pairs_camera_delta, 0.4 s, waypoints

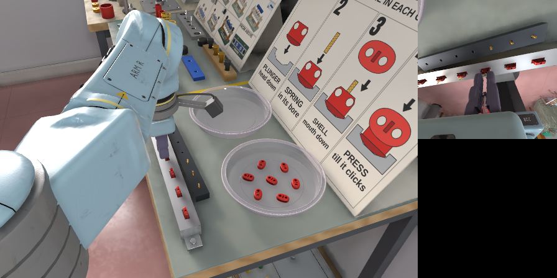R -81 19 584, 2 75 66, 31 62 -71, 8. Base. Camera 445, -2 -75 -66

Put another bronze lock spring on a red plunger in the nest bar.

position x=+0 y=-5 z=-4 grip=+1 | base forward=+0 left=+0 turn_left=+0.0
